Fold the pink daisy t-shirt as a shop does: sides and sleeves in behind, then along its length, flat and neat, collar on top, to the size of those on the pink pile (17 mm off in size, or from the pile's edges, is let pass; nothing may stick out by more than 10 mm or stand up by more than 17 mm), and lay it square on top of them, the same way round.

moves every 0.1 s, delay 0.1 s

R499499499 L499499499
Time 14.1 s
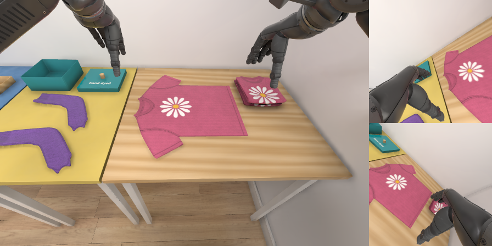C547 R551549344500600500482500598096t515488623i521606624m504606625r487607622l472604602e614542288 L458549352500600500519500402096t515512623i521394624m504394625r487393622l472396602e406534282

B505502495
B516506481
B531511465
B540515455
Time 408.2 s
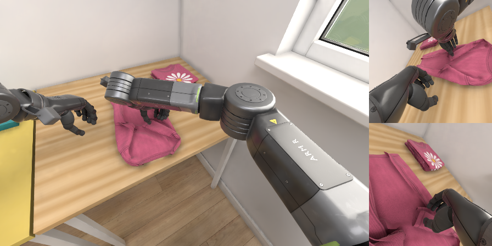C547 R473609358499600499557502582026t515527624i521567625m504568625r487568622l472570609e534555311 L428591330502600507468507406029t515475624i521431625m504431625r488430621l472428610e374571246

R499503500
R499503499
R500503499501500499500
R500503499
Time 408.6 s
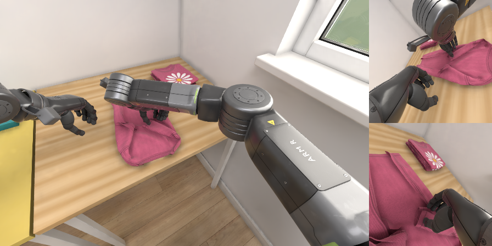C547 R472610358499600499557502582026t515527624i521567625m504568625r487568622l472570609e533556311 L428591330502600507468507406029t515475624i521431625m504431625r488430621l472428610e374571246

R500503499
R501503500
R502503500
R502503500
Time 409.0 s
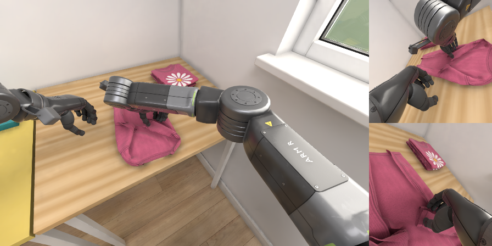C547 R472612358500600499557500582026t515527624i521567625m504568625r487568622l472570609e532556311 L428591330502600507468507406029t515475624i521431625m504431625r488430621l472428610e374571246

R501503499
R501502499
Rt500499500
R501498499
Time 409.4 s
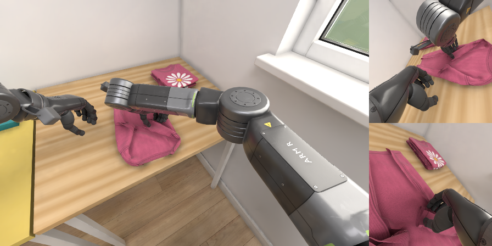C547 R472613358500600500557500582025t515527624i521567625m504568625r487568622l472570609e532557311 L428591330502600507468507406029t515475624i521431625m504431625r488430621l472428610e374571246

hold
hold
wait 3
R501499499502500499500t500499500
R501499499504500498500t500502500i500497500m500497500r500498500l500497500
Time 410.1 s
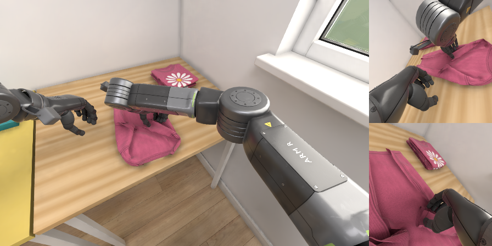C547 R472613358500600499557500582026t515527624i521567625m504568625r487568622l472570609e532557311 L428591330502600507468507406029t515475624i521431625m504431625r488430621l472428610e374571246

R500499498t501509498i500495499m500497499r500494500l500494500
R500499497t502518495i500491497m500495498
R499499496t502525491i499487496m500493497r500495500l500495500
R499499496m500495498
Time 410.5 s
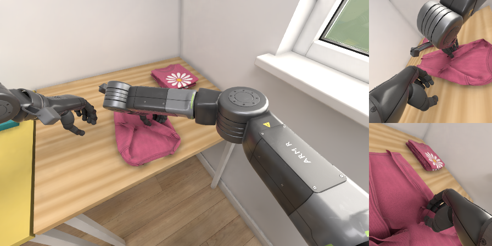C547 R472613358502600503557497582013t516535623i521562624m504564624r487563622l472565609e532557311 L428591330502600507468507406029t515475624i521431625m504431625r488430621l472428610e374571246

R499499496t501511496m500496499r500498500l500498500
R499499496i500492498m500497500r500498500l500498500
R499499496t502510496r500498500l500498500
R499499497t501511496i500490497m500495499r500497500l500497500
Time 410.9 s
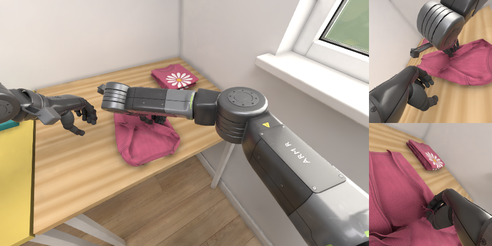C547 R471613357502600503557496582000t516545620i520559624m504560623r488560622l472562609e531557310 L428591330502600507468507406029t515475624i521431625m504431625r488430621l472428610e374571246

R499499497i500489497r500497500
Rt501512495l500498500
Rt501513495i499488496m501495499r500498500l500498500
Rt501514494m501494498r500498500
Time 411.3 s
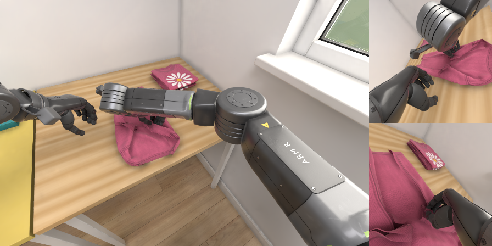C547 R470613356502600503557496582000t517545621i522559625m504559624r487557622l472559609e531557310 L428591330502600507468507406029t515475624i521431625m504431625r488430621l472428610e374571246

R501499499i499488495l501498500
Ri499487495m500494498r500498500
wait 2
Rt501515493
R502497499500498500500i500486495l500499500 L501500501500501500500
R503494499501496501500 L502501504
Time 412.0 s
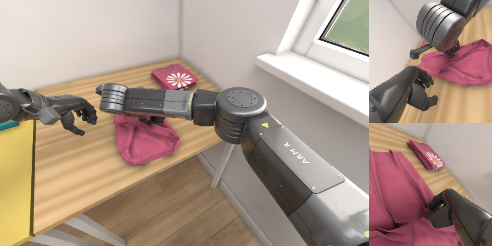C547 R470613356502600503557497582000t516545621i521559625m504558625r487554622l473556609e531557310 L428591330502600507468507406029t515475624i521431625m504431625r488430621l472428610e374571246

R504492499501494501500 L503503506499502501500
R505491499501493502500t501515493m501494498 L504503507499503501500
R506490499501492502500r500499500 L504504507499503501500
R506489499501491502500i498486495 L504504508499503500500
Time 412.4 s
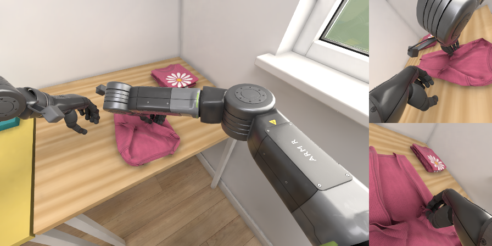C547 R471611355500600504550496587000t517545621i522558625m504556624r488554622l473555609e535556311 L429593333502600505465506407029t515475624i521431625m504431625r488430621l472428610e375572248

R506488499501490502500t501516493 L504505509499503500500
R507488498501490502500 L505505509499503500500
R508488498501489502500m500495498l500499500 L506506509499503501500
R508488498501489502500i499485495r500499500 L507506509499502501500
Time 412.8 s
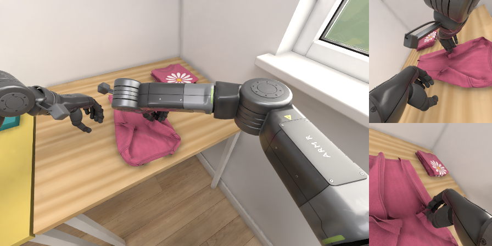C547 R473607355497600505538496592000t517545621i521559625m505556625r488553622l473555609e542553313 L430595336502600504461504408029t515475624i521431625m504431625r488430621l472428610e377573251

R508487498501489502500m500494498 L507506510499502501500
R509487497500489503500i499485494m500494497l500499500 L508505510499502501500
R509488496500489503500t501517492i499485494r500499500 L509505510
R510488496500489503500 L509505510500502501500
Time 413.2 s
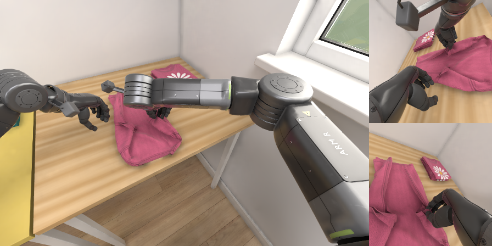C547 R476602354493600505524497597000t517545622i521558626m504556625r488552622l473554609e551551314 L433598340501600502458502409029t515475624i521431625m504431625r488430621l472428610e380574255

R509489496501489502500 L509505510500502500500
R509489496501489502500 L509505509499502500500
R509490496500490502500 L509505508
R509490496500491502500 L510504508
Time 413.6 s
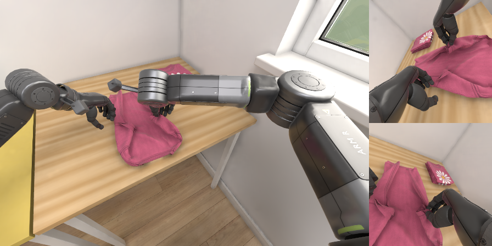C547 R479598353490599505509496599000t517545622i521558626m504555624r488551622l473553609e560549314 L436600344501600501456501410029t515475624i521431625m504431625r488430621l472428610e383575259

R509491496500492502500 L509503507500501501500
R508492496500492502500 L509503506
R507493496500493501500 L507503505
R506494497500494501500 L506502505500500500500
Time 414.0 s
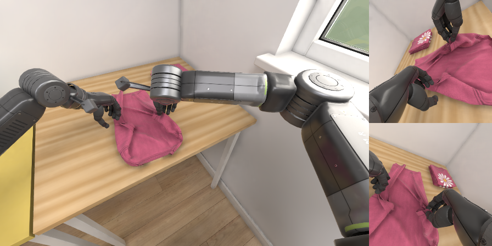C547 R482595352487599504498496600000t517545622i520558626m504555624r488551622l473553609e567548313 L439602347500600500455500411029t515475624i521431625m504431625r488430621l472428610e386576262

R504496498 L504500503
hold
L501499499
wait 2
R500500501 L501500500t500502500i500498500m500498500r500498500l500498500
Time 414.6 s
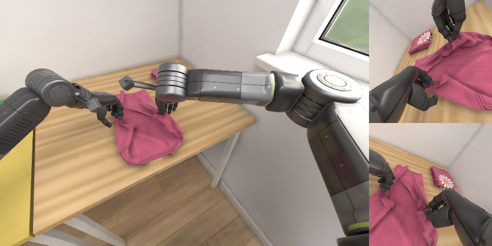C547 R483594351486599503495496600000t517545622i520558626m504555624r488551622l473553609e570548313 L440603348500600500455500411029t515475624i521431625m504431625r488430621l472428610e388576264

R500500503 L501502501t500503500i500497500m500497500r500497500
R499500504500500501500 L502504501i500497500l500498499
R499500505 L502504501
R498501506500500501500 L503505501
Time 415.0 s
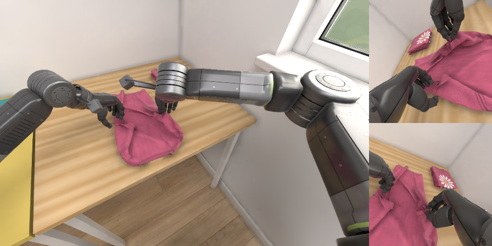C547 R482595353485599503495496600000t517545622i520558626m504555624r488551622l473553609e570548313 L440604349500600500455500411034t515478624i521428625m504428625r487428621l472426609e388576264

R498501506500500501500 L502506501
R497501506 L502506500
R498500507500500502500 L501506500
R498500507 L501505499500500500500
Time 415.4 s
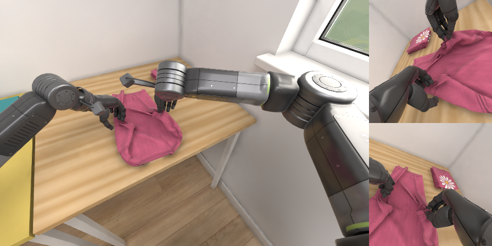C547 R481595355484599503495496600000t517545622i520558626m504555624r488551622l473553609e569549313 L441607349500600500455500411035t515478624i521428625m504428625r487427621l472426609e389578264

R499500506 L501505499
R498500505 L501504499
R499500503500500501500 L500504499
R500500502
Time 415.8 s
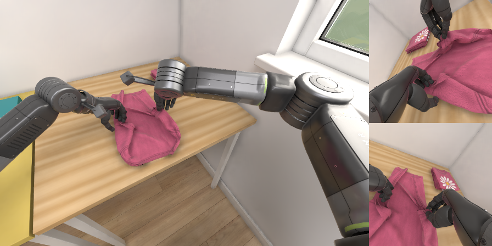C547 R480596358483599503495497600000t517545622i520558626m504555624r488551622l473553609e568549313 L441609349500600500455500411035t515478624i521428625m504428625r487427621l472426609e389579264

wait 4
L501499500
R500498499
hold
hold
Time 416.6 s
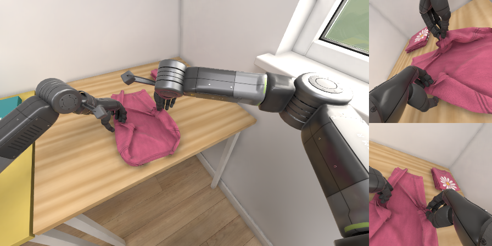C547 R480596358482598502495497600000t517545622i520558626m504555624r488551622l473553609e567550313 L441610349500600500455500411035t515478624i521428625m504428625r487427621l472426609e389579264

hold
L501499498t500498500i500503500m500502500r500502500l500502500
Lt501491499i500505499r500506500l500506500
L500500498t501481496i500510498m500504499
Lt502475492i500513496m500507498r500505500l501505500
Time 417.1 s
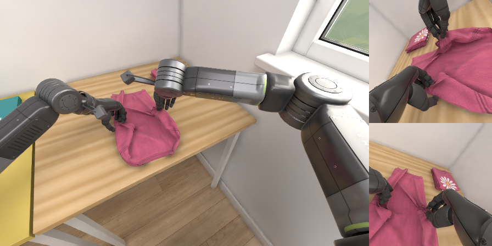C547 R480596358482598502495497600000t517545622i520558626m504555624r488551622l473553609e567549313 L441610349500600500455500411027t516473624i521432625m504430625r487431621l472430609e389579263

Lt502480493i500511497m500507498r500504500l501503500
Li499507498m500506499r500504500l500504500
Li499505499r500503500
L500499498t501493498i499507499m500503500r500503500l500503500
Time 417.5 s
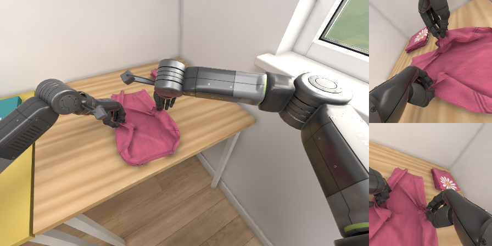C547 R480596358482598502495497600000t517545622i520558626m504555624r488551622l473553609e567549313 L441610349500600500455500411001t517455619i521441623m504438623r488437621l472435609e389579263

Lt501492498m500503500r500503500l500503500
Lt501491497i500509498m500503500r500503500l500503500
Lt501490496i500510497m500503500r500504500l500503500
Lt501489496i500511497m500503500l500503500
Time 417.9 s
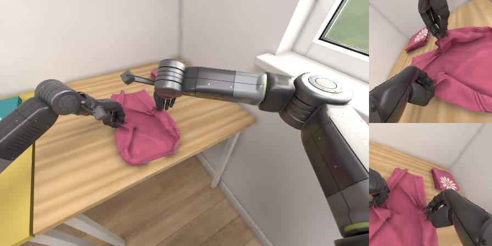C547 R480596358482598502495497600000t517545622i520558626m504555624r488551622l473553609e567549313 L440610349500600500455500411000t516455620i520441624m504441623r488440621l472438609e389579263

Lr500503500l500503500
Lt502488495i500512496m500503499r500502500
Lt502487495i499513496m500503499r500503500l500502500
Lt501487494m500503499l500502500
Lm500503499
Lt502486494i500514495m500504499r500501500l500502500
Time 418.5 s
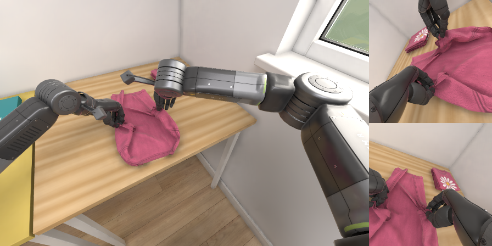C547 R480596358482598502495497600000t517545622i520558626m504555624r488551622l473553609e567549313 L440610349500600500455500411000t516454621i520441625m504444623r488445622l472443609e389579263

Lr500501500
hold
Lt501485493i499515495m500504499r500501500l500501500
Lr500501500
Lr500501500
Lt501484492i498516494r500501500l501501500
L500498498m501504498r500501500
L500496498501501500500
L500493497502502499500
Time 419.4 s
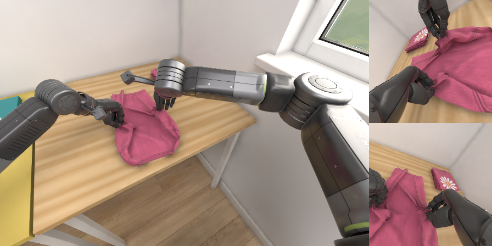C547 R480596358482598502495497600000t517545622i520558626m504555624r488551622l473553609e567549313 L440610349500600500455500411000t516454621i520441626m504446624r488448622l473446609e388579263

L500490496502503499500
L500489495503503499500
L500487494504503498500
L500487493504504498500
